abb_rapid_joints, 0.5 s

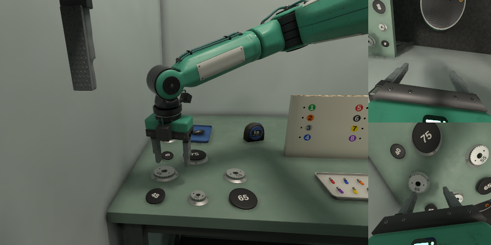R joints 69 76 -90 107 75 -77 -45, 485 -481 64, -3 -10 -99, -98 18 1, 70. L joints 97 8 -82 96 98 -98 89, 494 -85 323, 0 0 -100, 0 100 0, 110. Torso joints 669. Camera 361 69 352, 16 -94 -31, -99 -16 -2
T_ROB_R: MoveAbsJ [69.5,75.7,-89.8,106.9,75.0,-77.2,-45.5], vmax, fine, tool0;
T_ROB_R: g_MoveTo 70.1;
T_ROB_L: MoveAbsJ [97.0,7.7,-82.4,96.0,97.9,-97.7,89.4], vmax, fine, tool0;
T_ROB_L: g_MoveTo 110.0;
Set_torso [669.3];

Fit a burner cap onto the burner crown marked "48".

T_ROB_R: MoveAbsJ [69.2,63.8,-89.9,105.9,72.5,-83.0,-20.5], vmax, fine, tool0;
T_ROB_L: MoveAbsJ [97.1,7.6,-82.4,96.1,97.9,-97.7,89.5], vmax, fine, tool0;
